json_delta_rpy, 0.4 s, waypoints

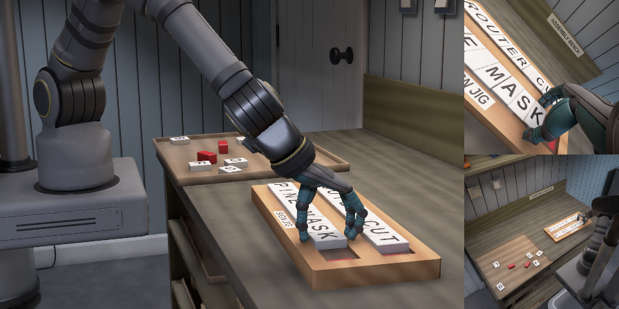R 412 -321 42, 0 0 -100, 100 -5 0, 55, tips 12 5 105, 18 73 105, 3 73 105. Base. Camera 91 -1162 369, 21 95 -23, 98 -22 -3

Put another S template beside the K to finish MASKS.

{"arm": {"position": {"x": 3.6, "y": 22.3, "z": 22.3}, "rotation": {"roll": 0.2, "pitch": 0.2, "yaw": 4.9}, "thumb": {"thumb_x": 0.0, "thumb_y": -0.8, "thumb_z": 0.0}, "index": {"index_x": -0.1, "index_y": 0.5, "index_z": 0.0}, "middle": {"middle_x": 0.1, "middle_y": 0.8, "middle_z": 0.0}}, "base": {"forward": 0.0, "left": 0.1, "turn_left": 0.0}}
